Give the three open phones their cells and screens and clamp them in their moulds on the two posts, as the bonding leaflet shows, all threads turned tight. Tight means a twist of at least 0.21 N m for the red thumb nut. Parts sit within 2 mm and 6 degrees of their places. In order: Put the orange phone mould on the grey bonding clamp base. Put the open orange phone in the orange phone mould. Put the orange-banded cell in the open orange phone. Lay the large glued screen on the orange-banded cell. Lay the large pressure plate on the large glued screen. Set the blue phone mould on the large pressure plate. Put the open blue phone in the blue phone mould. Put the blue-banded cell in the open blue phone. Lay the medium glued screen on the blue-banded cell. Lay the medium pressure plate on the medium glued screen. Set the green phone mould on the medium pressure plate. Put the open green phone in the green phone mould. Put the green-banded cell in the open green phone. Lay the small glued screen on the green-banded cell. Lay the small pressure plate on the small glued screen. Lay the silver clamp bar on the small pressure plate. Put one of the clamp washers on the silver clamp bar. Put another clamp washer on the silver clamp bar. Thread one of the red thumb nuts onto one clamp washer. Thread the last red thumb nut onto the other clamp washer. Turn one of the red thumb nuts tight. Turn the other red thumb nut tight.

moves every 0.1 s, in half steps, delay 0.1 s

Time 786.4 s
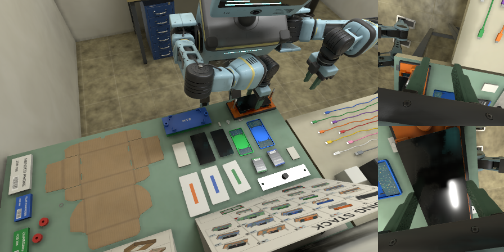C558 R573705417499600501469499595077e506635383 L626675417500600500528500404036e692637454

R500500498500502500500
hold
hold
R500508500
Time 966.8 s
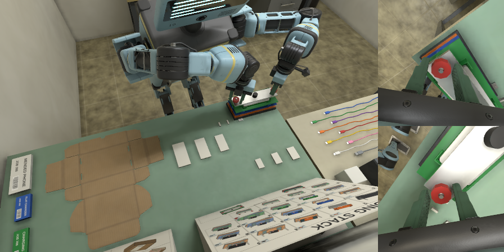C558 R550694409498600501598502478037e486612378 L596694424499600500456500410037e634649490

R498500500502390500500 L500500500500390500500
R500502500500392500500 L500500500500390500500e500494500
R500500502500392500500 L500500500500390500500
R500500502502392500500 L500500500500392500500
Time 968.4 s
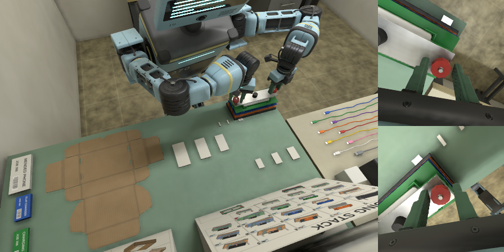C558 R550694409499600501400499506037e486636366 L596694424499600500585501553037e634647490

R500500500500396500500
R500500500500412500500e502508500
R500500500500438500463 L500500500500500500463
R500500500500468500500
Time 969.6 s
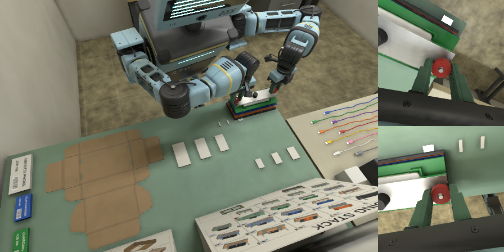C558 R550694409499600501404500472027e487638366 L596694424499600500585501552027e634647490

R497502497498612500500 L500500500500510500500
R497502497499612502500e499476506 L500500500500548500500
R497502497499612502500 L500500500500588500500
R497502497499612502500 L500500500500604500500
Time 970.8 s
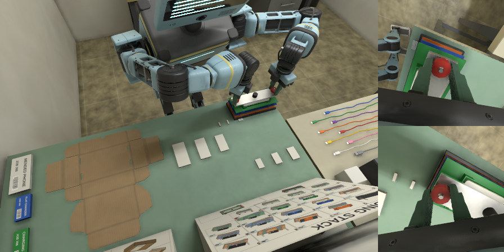C558 R550694409500600501561499579027e486623371 L595694424499600500536500407027e634648490

R498502499500570502500 L502500500500606500500
R498502499500562502500 L502500500500606500500e500500498
R498502499499560502500e501478514 L502500500500602500500
R498502499499560502500 L502500500500584500500
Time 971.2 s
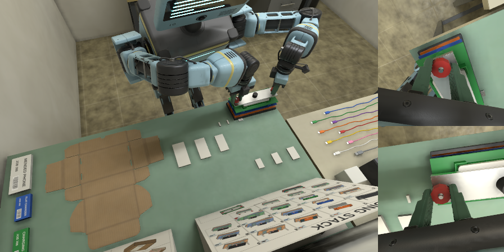C558 R550694409500600501594500535027e485619373 L595694424499600500458500409027e634649490

R498502499499556502500 L502500500500566500500
R498502499500536502500 L502500500500560500500
L502500500500560500500
L502500500500558500500
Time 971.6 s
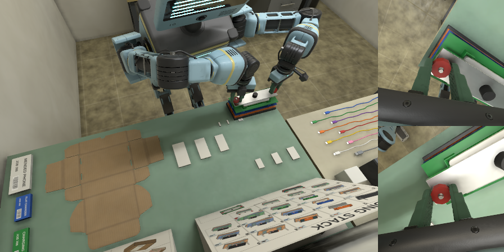C558 R550694409499600501600501501027e486616375 L595694424499600500416499445027e634649490

L502500500500552500500e500494500
L500500500500534498500
hold
hold
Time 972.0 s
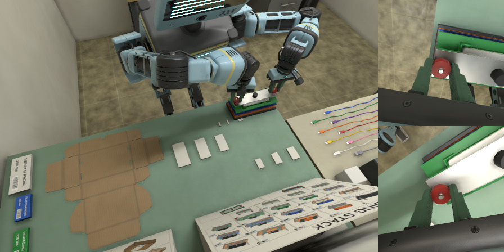C558 R550694409499600502600501500027e486616375 L596694424499600500403499476027e634649490

R498502499498502500515 L500500500502504500515
hold
L500500500
R500500500500502500500
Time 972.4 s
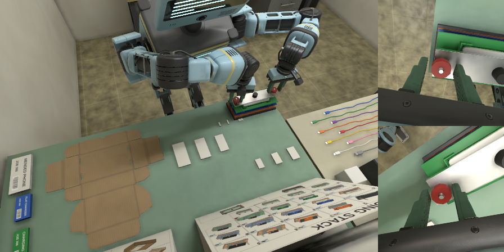C558 R550694409499600501600501499042e486616375 L596694424499600501402499478042e634649490

hold
hold
R500482500 L500482500
R500460498500500500508 L502462500498500500508
R497442497 L504444499
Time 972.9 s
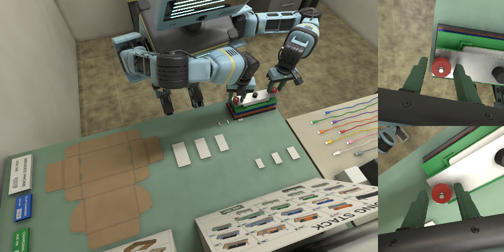C558 R550693409499600501600501499042e485615375 L596692424499600501402500479042e634648489

R490434494500500500522 L512434499500500500522
R472434476 L536432498
R454442461502500500528 L559442496500500500506
R454458463e444492470 L558460495
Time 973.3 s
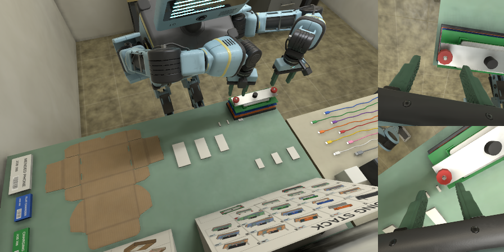C558 R547679406499600501600501498053e479609374 L600679424499600500402499479064e634645490

R467478473500500500500 L542476496
R485492487 L522490499
R495498497
hold
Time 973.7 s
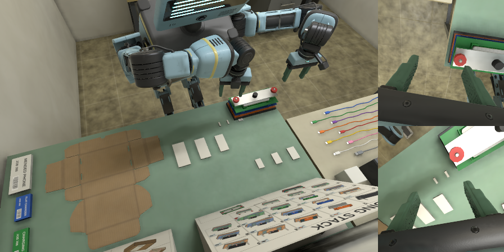C558 R539673400500600501600500499070e470608370 L609673423499600499402499479070e634644491

hold
R500500500 L500500498
hold
hold
hold
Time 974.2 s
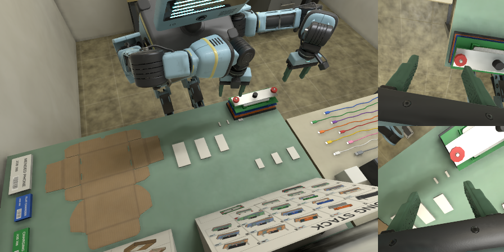C558 R539673400500600501600500499070e470608370 L609673423500600499402499479070e634644491

hold
hold
hold
hold
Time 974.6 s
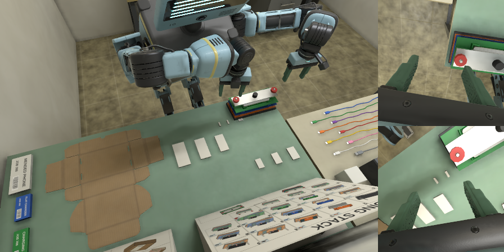C558 R539673400500600501600500499070e470608370 L609673423500600499402499479070e634644491

hold
hold
hold
hold
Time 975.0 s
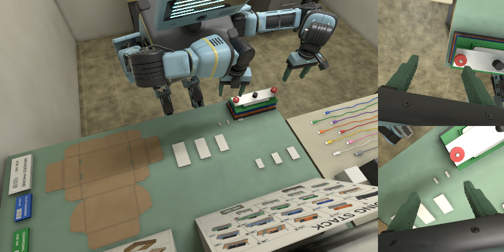C558 R539673400500600501600500499070e470608370 L609673423500600499402499479070e634644491

done
